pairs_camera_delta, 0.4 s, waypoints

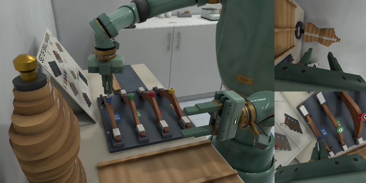R -100 -5 741, -1 87 49, 100 2 -3, 3. L 115 70 488, -96 13 -24, 1 -87 -49, 52. Base. Camera 487, 0 -87 -49

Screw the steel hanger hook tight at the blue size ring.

R: position x=+0 y=+1 z=+1 rotation rx=-0.3 ry=+42.5 rz=+23.8 grip=-3 | L: position x=+0 y=+0 z=+0 | base forward=+0 left=+0 turn_left=+0.0
